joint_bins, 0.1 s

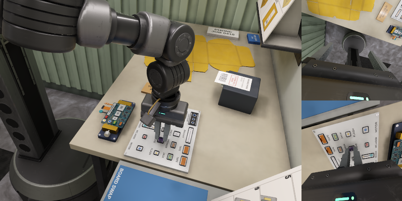R joints 92 28 -114 78 -68 7 56, 592 -276 31, 0 0 -100, -100 8 0, 12. L joints 127 23 -93 133 -74 33 -156, 362 136 308, 0 0 -100, 0 -100 0, 110. Torso joints 716. Base. Camera 637 -710 530, -14 75 -65, 98 21 4

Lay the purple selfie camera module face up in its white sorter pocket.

127 128 128 127 129 128 127 18 128 128 128 128 128 128 128 255 128 128 128 128
